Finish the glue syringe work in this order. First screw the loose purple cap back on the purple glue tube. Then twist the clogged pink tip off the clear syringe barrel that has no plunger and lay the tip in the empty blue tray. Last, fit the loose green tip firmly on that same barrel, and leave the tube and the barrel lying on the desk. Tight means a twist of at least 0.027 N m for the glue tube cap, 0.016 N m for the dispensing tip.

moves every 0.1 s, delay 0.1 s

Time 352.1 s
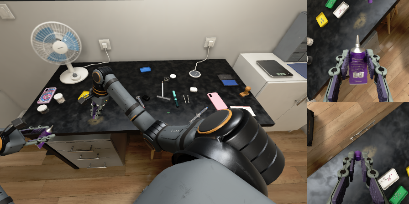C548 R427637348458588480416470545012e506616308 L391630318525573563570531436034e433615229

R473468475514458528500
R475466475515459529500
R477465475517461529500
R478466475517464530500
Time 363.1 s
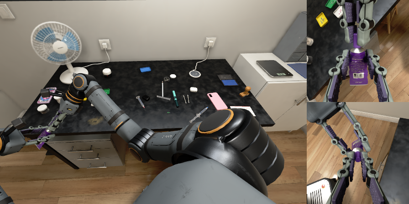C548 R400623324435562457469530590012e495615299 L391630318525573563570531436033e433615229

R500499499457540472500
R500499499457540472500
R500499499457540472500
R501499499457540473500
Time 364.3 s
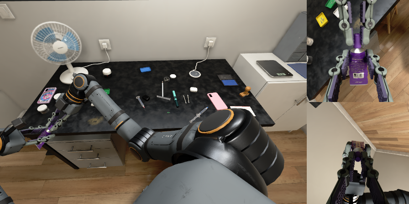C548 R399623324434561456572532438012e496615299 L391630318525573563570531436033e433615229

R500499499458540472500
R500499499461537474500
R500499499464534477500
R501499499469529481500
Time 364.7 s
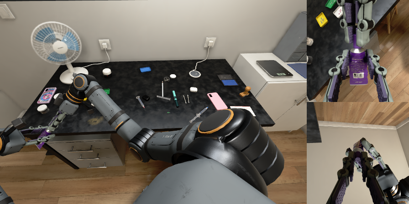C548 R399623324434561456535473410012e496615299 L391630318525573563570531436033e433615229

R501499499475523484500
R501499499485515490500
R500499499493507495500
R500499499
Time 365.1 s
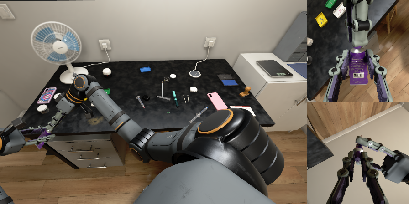C548 R399623324433560457505445416012e496615299 L391630318526574563570530436033e433615229

hold
R501499499
L501499499500500500522
hold
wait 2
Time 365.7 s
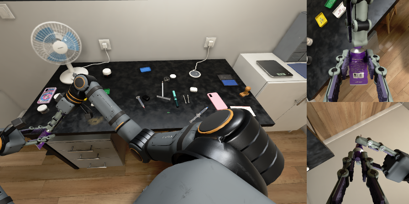C548 R399623324433561457504445417012e496615299 L391630318526574563570530436037e433614229

hold
hold
R501499500
R504499504
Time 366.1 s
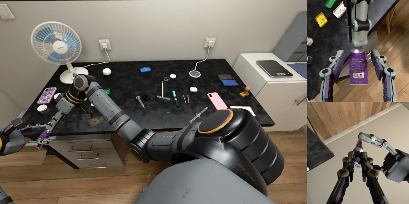C548 R399623324433561457504444417012e496615299 L391630318526574563570530436056e433615229

R508501509
R514503520502500500500
R519506532505501501500
R519508548512501502500
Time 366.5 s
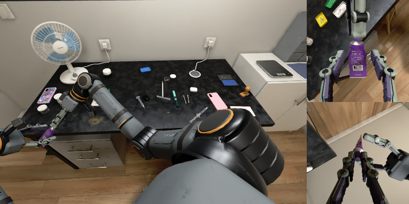C548 R402624329433561457504445416012e498615301 L391630318526574563570530436056e433615229

R518510561518502502500
R517509572525503502500
R518507577528503501500
R522503578530502500500
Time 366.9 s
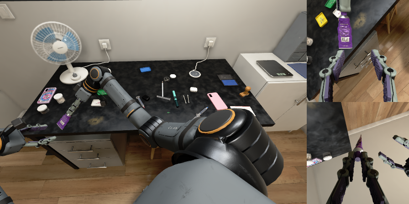C548 R408628351431567473503466406012e503613310 L391630318526574563570530436056e433615229

R525501577530502499500
R529499576530501498500
R532499575530501496500
R536498574530500494500
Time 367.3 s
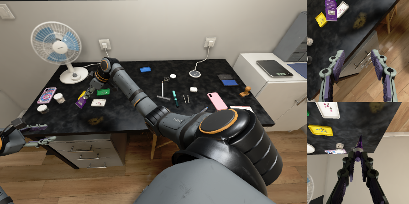C548 R419629382432573503502505400012e510607322 L391630318526574563570530436056e433615229

R539499572530500493500
R542498570529499492500
R545498568528499490500
R548498565527499489500
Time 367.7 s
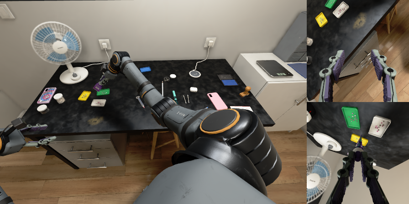C548 R433629408439574528505539408012e515603328 L391630318526574563570530436056e433615229

R550498563527499488500
R552498560527498487500
R554497558526498485500
R557494555525498484500
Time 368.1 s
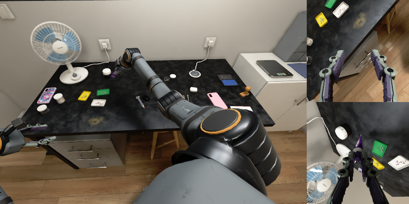C548 R451629430449570549516564425012e521599333 L391630318526574563570530436056e432615229

R559490553524499483500
R562486550524499482500
R563481548523499480500
R563478543522499480500
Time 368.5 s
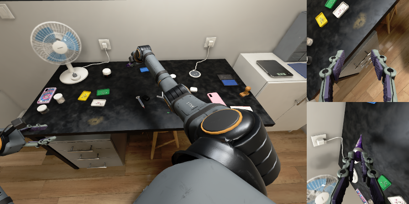C548 R469625447460564566530577443012e526596335 L391630318526574563570530436056e432615229

R560476539520499480500
R549479530516499484500
R535484520512500488500
R519491509
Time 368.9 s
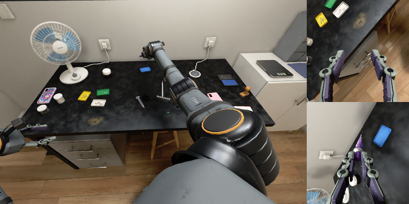C548 R489618461472556578548579461012e531591339 L391630318526574563570530436056e432615229

R508495502
R502497499501500499500
hold
hold
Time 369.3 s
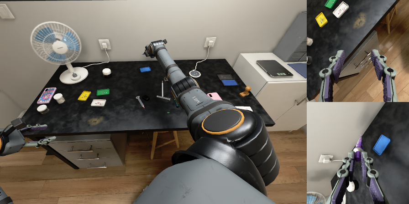C548 R493617463475553581551578464012e532590339 L391630318526574563570530436056e432615229

hold
R500502497e497502501 L500502499e500503501
R500509497e497509501 L500509499e500510501
R500518498e497517501 L500518499e500518501
R500525498e496522501 L500526499e500524500
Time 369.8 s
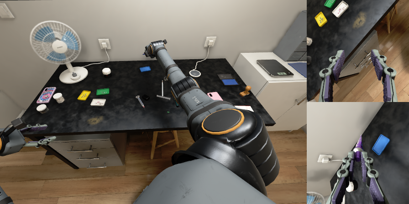C548 R492617463475553581551578464012e532590339 L391630318526574563570530436056e432615229

R500529498e496524500 L500530499e500526499
R500526498e496524500 L500528498e500525500
R501525498e496524500 L500526498e500525500
R501523498e497524501 L500524498e500525501
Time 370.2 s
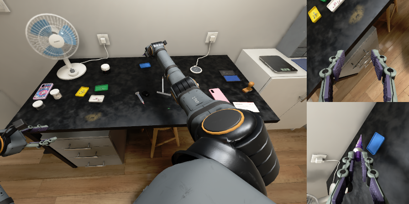C548 R492619463475553581551578465012e532589339 L391632318526574563570530436056e432614229

R500524497e497524501 L501524499e500525501
R500523498e497524501 L501524499e500524501
R500523498e497524501 L500524499e500524501
R501523498e497524501 L500524498e499525501
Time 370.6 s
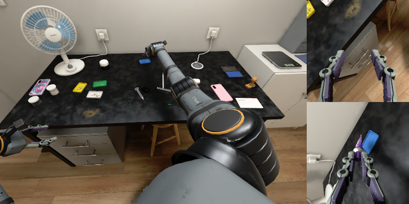C548 R492619463475553581551578465012e532590339 L391632318526574563570530436056e433615229

R500521498e498524501 L500522499e499524501
R500515498e498522501 L500516499e498522502
R500507498 L500508499
hold
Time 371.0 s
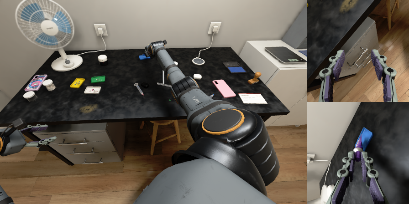C548 R492617463475553581551578464012e532589339 L391630318526574563570530436056e432614229

hold
hold
hold
hold
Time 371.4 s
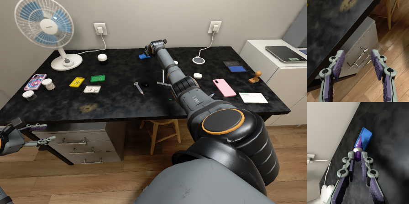C548 R492617463475553581551578465012e532590340 L391630318526574563570530436056e432614229

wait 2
R500501498
R500505499
R500510500
R500512500
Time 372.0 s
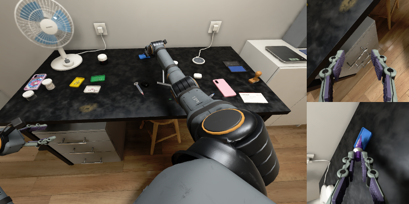C548 R492618464474553581551578465012e531590340 L391630318526574563570530436056e432614229

R500510498
R501507496
R503503492
R504500488
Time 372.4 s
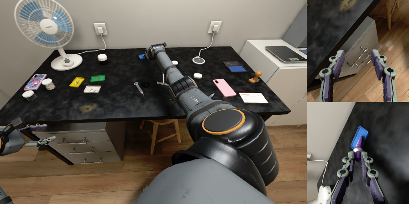C548 R492622463475553581551578464012e531591339 L391630318526574563570530436056e432614229

R505499484
R505499481
R507499476
R508498472
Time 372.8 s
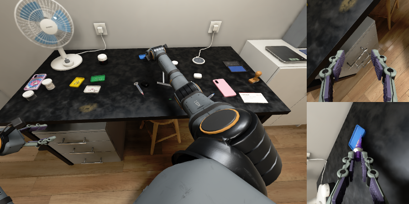C548 R494623458475553581551578465012e540597335 L391630318526574563570530436056e432614229

R509499468
R509498467
R509499467
R510499468
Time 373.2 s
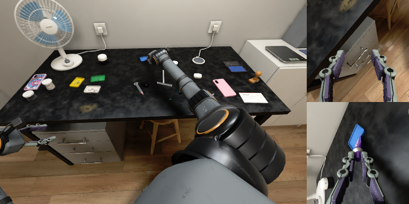C548 R497623449475553581551578465012e550600332 L391630318526574563570530436056e432614229

R510499468
R509499468
R508499470
R507499474
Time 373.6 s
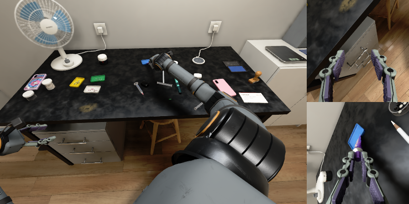C548 R500623437475553581551578465012e568595327 L391630318526574563570530436056e432614229

R505499481
R504499487
hold
hold
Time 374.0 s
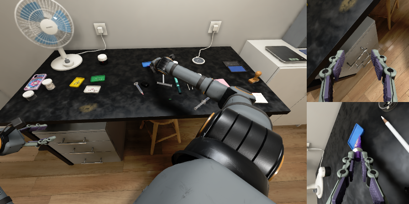C548 R501623431475553581551578465012e574590327 L391630318526574563570530436056e432614229

R501498498
hold
hold
hold
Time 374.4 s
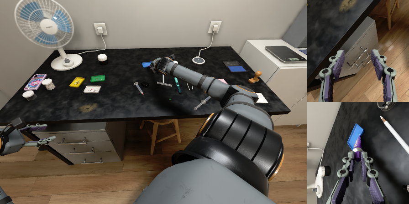C548 R502623430475553581551578465012e575589327 L391630318526574563570530436056e432614229

hold
hold
R501497498
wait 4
R501494499e498500500 L500495499e500496500
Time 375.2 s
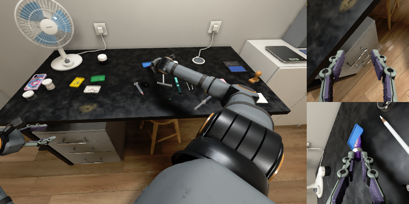C548 R502623430475553581551578464012e575589327 L391630318526574563570530436056e432614229

R501488499e498493500 L500489499e500489500
R501479498e498484500 L500480499e500481500
R501471498e499477500 L501472498e500476501
R501468498e499475501 L501469498e499474501
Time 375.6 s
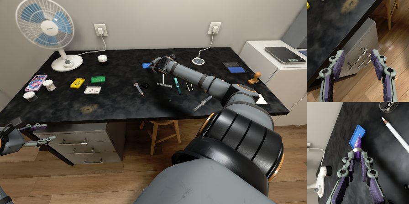C548 R502622430475553581551578464012e575588327 L391630318526574563570530436056e432614229

R501470498e498477500 L500471499e499474501
R500472498e498478500 L500473499e499474501
R500474498e498479499 L500474499e500475501
R500474498e498479499 L500475499e500475500
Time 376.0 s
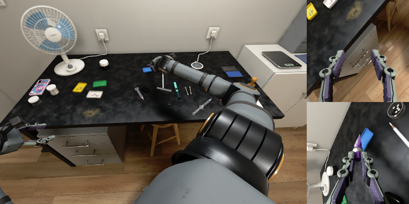C548 R502621430475553581551578464012e575586328 L391628318526574563570530436056e432613230

R501474498e498479499 L500475499e500475500
R501474498e498479499 L500475499e500475500
R501474498e498480499 L500475498e500475500
R501475498e497480499 L500476498e500475500
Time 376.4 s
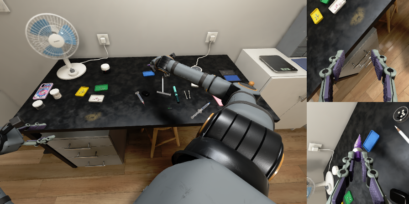C548 R502621430475553581551578464012e576586328 L391628318526574563570530436056e432613230

R501478498e496483498 L500479498e501476499
R501485498e496490498 L500486499e501481499
hold
hold
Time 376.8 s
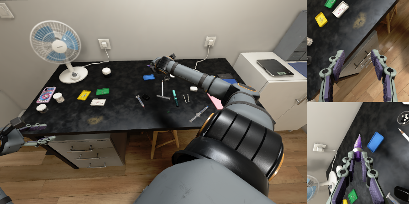C548 R502622430475553581551578464012e575588327 L391630318526574563570530436056e432614229

hold
hold
hold
hold
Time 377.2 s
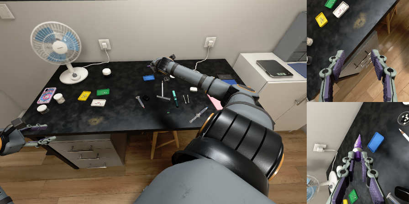C548 R502623430475553581551578464012e575589327 L391630318526574563570530436056e432614229

R497502494496503504500
R491507489490506509500
R480512479481512517500
R468513469474516523500
R456510460469517526500
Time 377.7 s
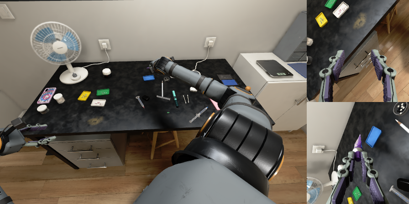C548 R499625427475560576541578453012e572592327 L391630318526574563570530436056e432614229

R448505455467515526500
R444501452468512524500
R443499451470509521500
R442499451472507518500
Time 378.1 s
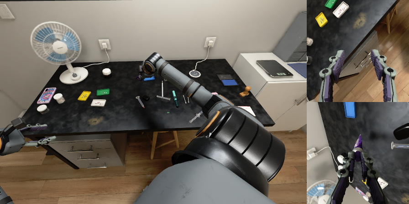C548 R482628412466576555506560420012e560602327 L391630318526574563570530436056e432614229

R442499451473505516500
R441499450474503515500
R441498449475501513500
R442497447476500512500
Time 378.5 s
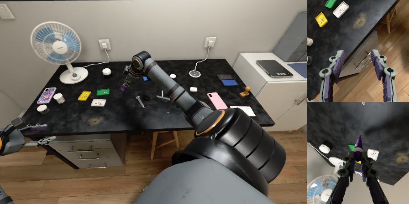C548 R459629393451583527489525404012e540611324 L391630318526574563570530436056e432614229

R444497446477499511500
R445498445477498511500
R447498444478496510500
R448498443478495509500
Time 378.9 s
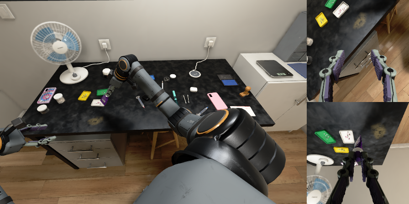C548 R441628376441581506488499401012e528614321 L391630318526574563570530436056e432614229

R449498442479494508500
R451496440479493508500
R454494438479492507500
R457491438480491507500
